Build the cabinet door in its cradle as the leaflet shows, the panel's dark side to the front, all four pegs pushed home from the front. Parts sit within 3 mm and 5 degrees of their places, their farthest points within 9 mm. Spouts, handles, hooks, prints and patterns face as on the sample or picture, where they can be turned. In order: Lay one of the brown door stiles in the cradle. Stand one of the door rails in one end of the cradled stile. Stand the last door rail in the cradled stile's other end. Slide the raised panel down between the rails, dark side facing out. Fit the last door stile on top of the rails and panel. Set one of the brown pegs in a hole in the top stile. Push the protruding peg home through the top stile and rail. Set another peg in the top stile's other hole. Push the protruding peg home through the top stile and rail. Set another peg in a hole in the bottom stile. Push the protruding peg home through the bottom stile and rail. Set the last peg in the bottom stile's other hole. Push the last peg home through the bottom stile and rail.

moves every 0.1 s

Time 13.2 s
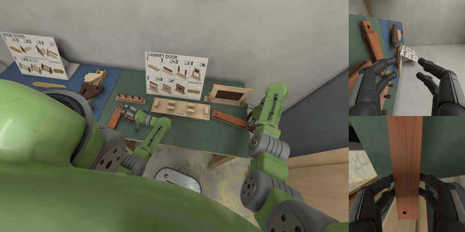C562 R613679331492597475542526587044t518470646i518530646m482530646r482470646e581612279 L428669347406503534501401511045t518531646i518470646m482470646r482530646e461628264 E522562

L524501502488511510500
L524501501488511511500
L525502501489511512500
L525502501490511512500
L526501501490510512500
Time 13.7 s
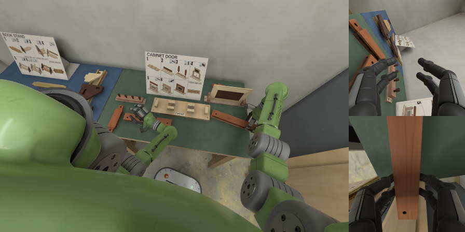C562 R613679331492597475542526587044t518470646i518530646m482530646r482470646e581612279 L442670349415494553525408529045t518531646i518470646m482470646r482530646e460629263 E522562

L526501500490510513500
L526501500490510514500
L526501500491510514500
L526501499492510514500
L526501499492510514500
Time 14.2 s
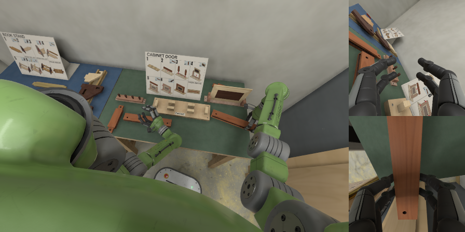C562 R613679331492597475542526587044t518470646i518530646m482530646r482470646e581612279 L457670350429485569553423537045t518531646i518470646m482470646r482530646e461630264 E522562

L527501499492510514500
L527501498492509515500
L527501498493509516500
L527501498494510516500
L527502497494510515500
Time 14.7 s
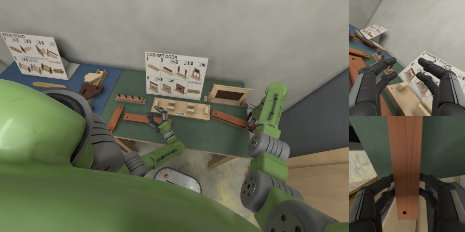C562 R613679331492597475542526587044t518470646i518530646m482530646r482470646e581612279 L471671350446479581575445536045t518531646i518470646m482470646r482530646e462630265 E522562

L527501497494509516500
L527501497495509516500
L528501497496509516500
L528501497496509516500
L528501496496510517500
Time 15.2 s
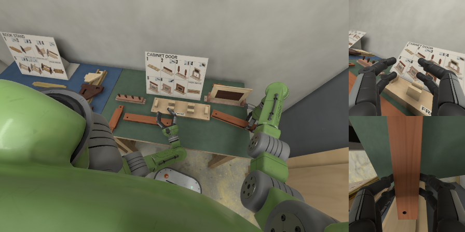C562 R613679331492597475542526587044t518470646i518530646m482530646r482470646e581612279 L487672349467474591593473526045t518531646i518470646m482470646r482530646e463631265 E522562

L527501496497510517500
L527501495498509517500
L528501495498509517500
L528501495498510517500
L528501495499510517500
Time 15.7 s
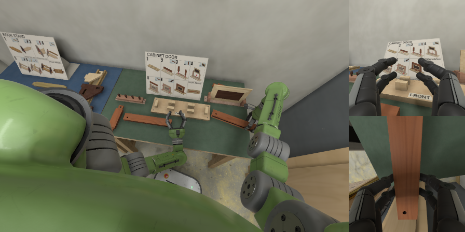C562 R613679331492597475542526587044t518470646i518530646m482530646r482470646e581612279 L504673347494473596599508509045t518531646i518470646m482470646r482530646e463631265 E522562

L527501495499510517500
L528501495499510517500
L527501494500510517500
L526501494501509515500
L516500496501506510500
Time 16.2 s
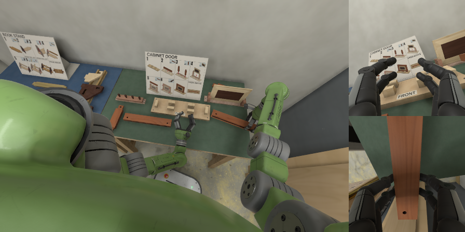C562 R613679331492597475542526587044t518470646i518530646m482530646r482470646e581612279 L518673345517475595593536493045t518531646i518470646m482470646r482530646e463630265 E522562

hold
hold
hold
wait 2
R498498499 L498499500
hold
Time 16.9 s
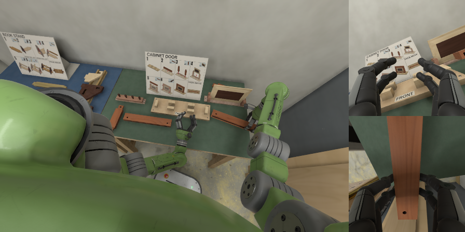C562 R613679331492597475542526587044t518470646i518530646m482530646r482470646e581612279 L521673345521476595591541490045t518531646i518470646m482470646r482530646e463630265 E522562

hold
hold
L511500497500504507500
L523501494501508513500
L528501493502510516500
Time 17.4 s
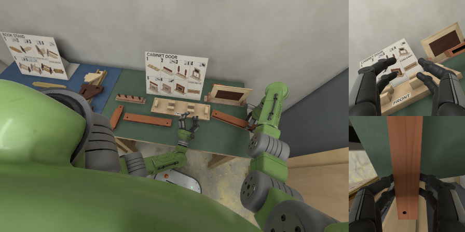C562 R613679331492597475542526587044t518470646i518530646m482530646r482470646e581612279 L528674344531478592584552484045t518531646i518470646m482470646r482530646e463629264 E522562

L528501493502511516500
L528500494503511516500
L528501493503511516500
L528500493503512516500
L527501493503512516500
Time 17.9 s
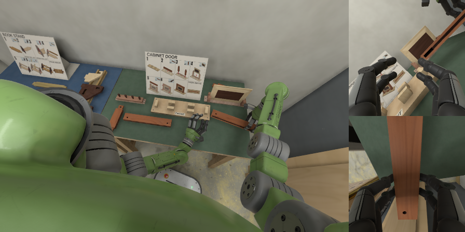C562 R613679331492597475542526587044t518470646i518530646m482530646r482470646e581612279 L544675340554486583560575473045t518531646i518470646m482470646r482530646e463627265 E522562

L528500493504512515500
L528501493504513515500
L528500493504513514500
L528501493504513514500
L528500493504513514500
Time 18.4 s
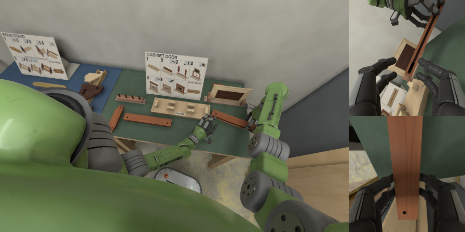C562 R613679331492597475542526587044t518470646i518530646m482530646r482470646e581612279 L560676337574498568531590469045t518531646i518470646m482470646r482530646e464625266 E522562

L528500493504514513500
L528500492505515513500
L527501493505514513500
L526500493504514511500
L524500494503513510500
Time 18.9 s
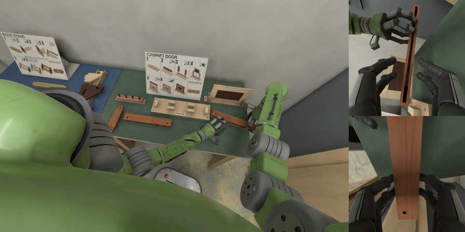C562 R613679331492597475542526587044t518470646i518530646m482530646r482470646e581612279 L575677333587511547502596472045t518531646i518470646m482470646r482530646e468623269 E522562

L519500495503510508500
L513500496502507506500
L508499497501505504500
L503499497
L501499498
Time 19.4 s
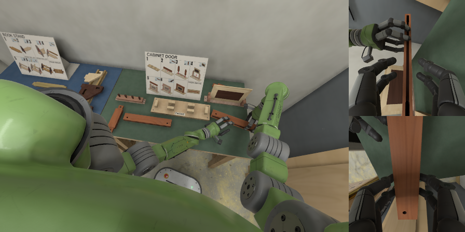C562 R613679331492597475542526587044t518470646i518530646m482530646r482470646e580612278 L581677331590518539492596475045t518531646i518470646m482470646r482530646e473620272 E522562

L500499499500501500500
hold
hold
L504501501t500498500i500502500m500502500r500498500
L510502503t500495500i500505500m500505500r500495500
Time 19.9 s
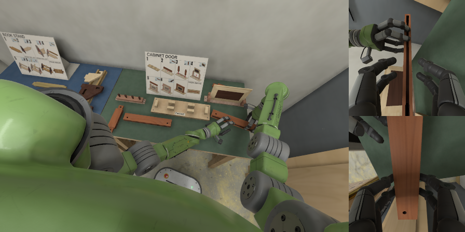C562 R613679331492597475542526587044t518470646i518530646m482530646r482470646e581612279 L582677332591518539492596475044t518531646i518470646m482470646r482530646e474620273 E522562

L515503504500499499500
L517503505t500496499i500506499m500506499r500494499
L518503506t500488497i500518495m500518495r500482495e517506509
Re501501501 L518503507t500497499i500504499m500504499r500496499e516508509
L515503506t500503502i500496502m500496502r500504502
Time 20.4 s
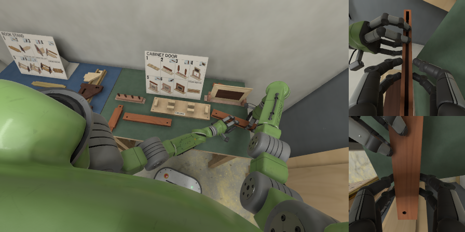C562 R613677331492597475542526587044t518470646i518531646m482530646r482470646e580611278 L592678336590517539493597475022t518520645i518482644m482481644r482519645e481622277 E522562

L512501505t500506502i500490503m500491503r500509503
L508501503m500494502
L505500502i500498500m500498500r500502500
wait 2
L499499499
hold
Lt500497500i500502500m500503500r500497500
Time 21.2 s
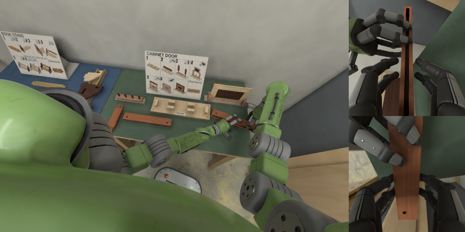C562 R613677330492597475542526587044t518470646i518531646m482530646r482470646e580611278 L596679337590517539493597475034t518525647i518475646m482475647r482526647e486623279 E522562

Lt500495500i500505500m500505500r500495500
Lt500495500
Lt500495500i500505500m500505500r500495500
Lt500495500i500505500m500505500r500495500
Lt500495500m500505500r500495500
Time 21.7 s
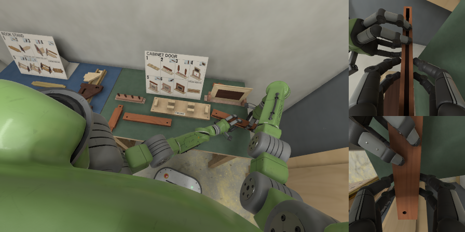C562 R613677330492597475542526587044t518470646i518531646m482530646r482470646e580611278 L596679337590517539493597475022t518519647i518480646m482480647r482520647e486623279 E522562

Lt500499500i500505500m500505500r500495500
Lt500498499i500502499m500502499r500498499
Lt500486494i500519492m500519492r500482492
Lt500474487i500534481m500535481r500466481
Lt500467481i500543471m500544471r500457471
hold
Lt500469482i500542473r500458473
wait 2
Rt500510498i500484496m500484496r500515497
Rt500499500i500499500m500499500r500501500
Ri500501500m500501500r500499500
Rt500499500i500501500m500501500r500499500
Rt500499500i500502500m500502500r500499500
Rt500498500i500502500m500502500r500498500
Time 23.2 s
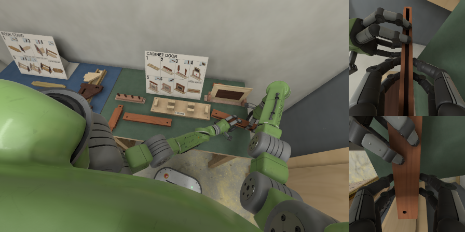C562 R613677331491597475542526587050t518467647i518533647m482533646r482467646e580611278 L596679337590517539493597475015t518515646i518484646m482484646r482515645e486623279 E522562

Rt500492500i500508500m500508500r500492500
Ri500507500m500507500r500492500
hold
hold
hold
hold
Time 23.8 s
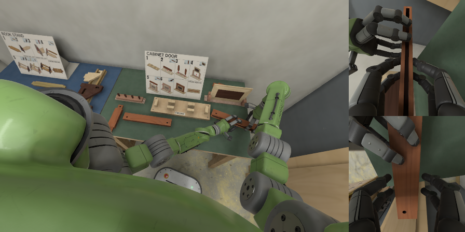C562 R613677331491597475542526587064t518460647i518540646m482540646r482460646e580611278 L596679337590517539493597475015t518515646i518484646m482484646r482515645e486623279 E522562

R499492501t500496500i500504500m500504500r500496500
R500485503
R501479505502501500500
R501478506505502501500 L498498500
R502476507508502502500 L495497506498497501500
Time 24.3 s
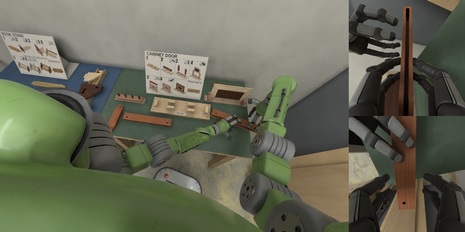C562 R614669333490598480544522587071t518456647i518544646m482544646r482456646e581607279 L595679338590517540493596475015t518515646i518484646m482484646r482515645e486623279 E522562

R503474508511503502500 L491495513497494503500
R504476509514504503500 L488493518495492504500
R504478510516505503500 L486492522494490505500
R504479510518506504500 L483492526492487506500
R504479510518506504500 L481491528491486507500
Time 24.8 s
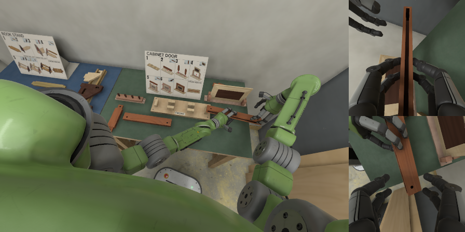C562 R616658339485599506550502587071t518456647i518544646m482544646r482456646e582608272 L589676348581529551490593464015t518515646i518484646m482484646r482515645e483620278 E522562

R504479510518505504500 L479491526490486507500
R504479511518505503500e502502493 L477491524489486507500e492507498
R503481510517505503500 L476491522488486507500
R503483508515505503500 L475492519488487507500
R502487506512504503500 L475494516487488507500
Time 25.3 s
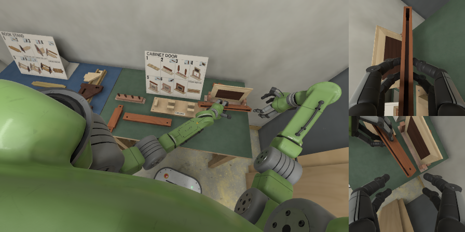C562 R619647346480590539559479578071t518456647i518544646m482544646r482456646e583611265 L576673362560552560490580441015t518515646i518484646m482484646r482515645e479621278 E522562

R501490504509502502500 L476494514487488506500
R500494502506501501500 L475495510486488506500
R500496501 L474495507485489505500
R499498500501501500500 L474494505485490504500
L475495503484491504500
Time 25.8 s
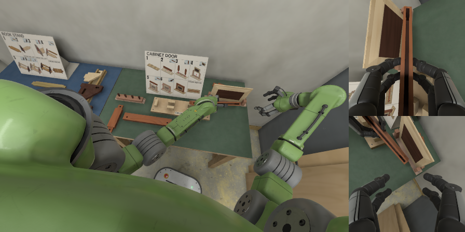C562 R619645348480586546561474575071t518456647i518544646m482544646r482456646e583612263 L564672366545571555496563422015t518515646i518484646m482484646r482515645e479615280 E522562

L474496500483492504500
L474496498483493502500
L473496496483494501500
L472496496482495500500
L470496495482496498500
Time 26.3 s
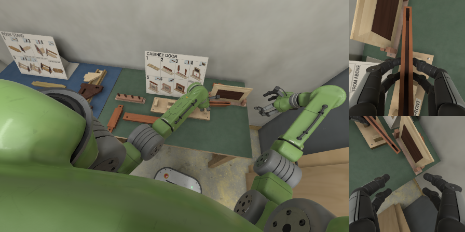C562 R619645348480586546561474575071t518456647i518544646m482544646r482456646e583612263 L548670364537587532506532405015t518515646i518484646m482484646r482515645e477609284 E522562

L469497495482498497500
L466499497483501495500e491497511
L464500500484503493500
L461502505486506491500
L459504510489508490500
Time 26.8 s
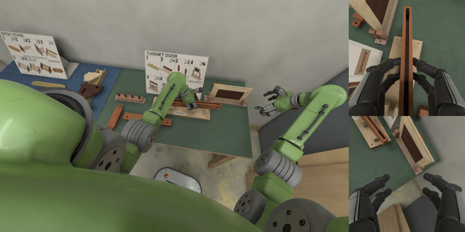C562 R619644348480586546561474575071t518456647i518544646m482544646r482456646e583612263 L530670364548587504502504400015t518515646i518484646m482484646r482515645e472606289 E522562

L457508515493510489500
L458510518496511489500
L464511517498510490500
L472512515500507493500
L481510510501505496500
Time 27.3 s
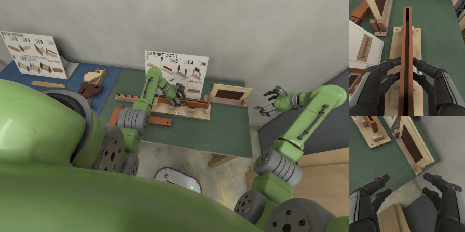C562 R619644348480586546561474575071t518456647i518544646m482544646r482456646e583612262 L514676371562578491487499401015t518515646i518484646m482484646r482515645e465607302 E522562

L489507506501503498500
L495504502
L498502500
hold
hold
hold
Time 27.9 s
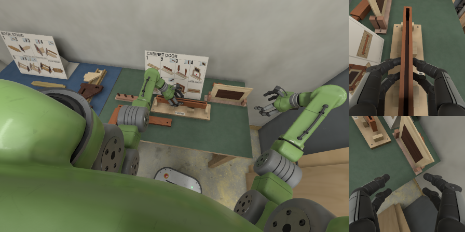C562 R619644348480586546561474575071t518456647i518544646m482544646r482456646e583612263 L511678373563577490484500401015t518515646i518484646m482484646r482515645e464608305 E522562

L500502499
L500505498500500499500
L500507498
L499508498
L499509499
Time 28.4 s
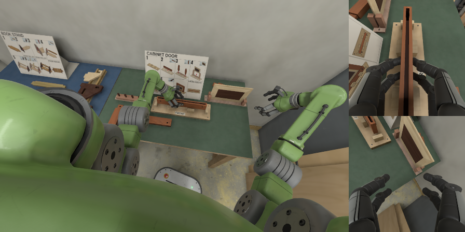C562 R619644348480586546561474575071t518456647i518544646m482544646r482456646e583612262 L511681373563577490484500401015t518515646i518484646m482484646r482515645e464609306 E522562

L499510499
L500511499
L500511499
L500509499
L499507499
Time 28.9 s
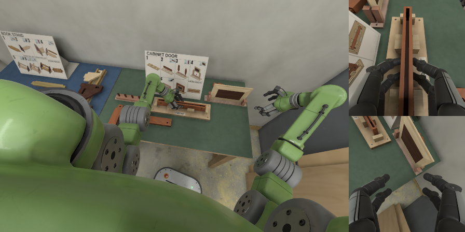C562 R619644348480586546561474575071t518456647i518544646m482544646r482456646e583612262 L511688373563577490484500401015t518515646i518484646m482484646r482515645e464611307 E522562

L499505499
L499502499
hold
hold
hold
